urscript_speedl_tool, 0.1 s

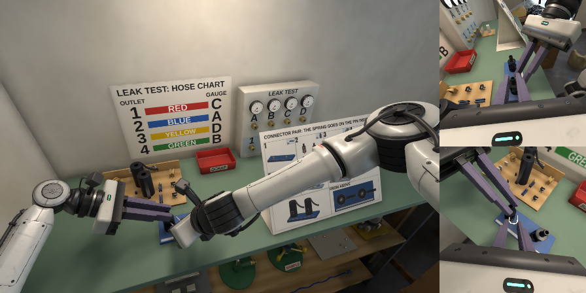R -112 505 348, -46 77 43, 68 0 73, 24. L -148 470 364, 82 52 24, 28 0 -96, 18. Base. Camera 552, 0 56 83, 100 0 0

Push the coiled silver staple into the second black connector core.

speedl(in_tool([-0.031, -0.025, -0.031, -0.30, -0.04, 0.43]), a=5) # right
rq_move(219) # right
speedl(in_tool([0.000, 0.000, 0.000, 0.00, 0.00, 0.00]), a=5) # left
rq_move(219) # left
set_base([0.000, 0.000, 0.00])
